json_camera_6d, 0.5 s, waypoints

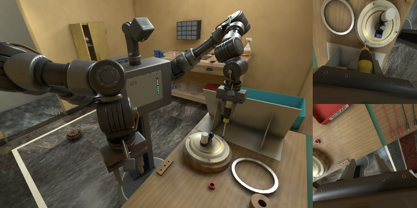R -76 206 441, 7 88 48, -83 32 -47, 56. L 331 42 701, 7 88 48, -76 -26 60, 29. Base. Camera 634, -7 -87 -48
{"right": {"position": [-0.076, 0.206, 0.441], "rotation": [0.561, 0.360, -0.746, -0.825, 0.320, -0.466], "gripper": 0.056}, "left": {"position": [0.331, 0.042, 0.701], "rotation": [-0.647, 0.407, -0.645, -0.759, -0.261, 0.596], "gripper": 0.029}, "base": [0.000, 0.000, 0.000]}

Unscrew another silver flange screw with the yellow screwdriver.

{"right": {"position": [-0.076, 0.206, 0.441], "rotation": [0.561, 0.359, -0.746, -0.825, 0.321, -0.465], "gripper": 0.056}, "left": {"position": [0.330, 0.047, 0.702], "rotation": [-0.984, -0.016, 0.179, 0.164, -0.482, 0.861], "gripper": 0.000}, "base": [0.000, 0.000, 0.000]}
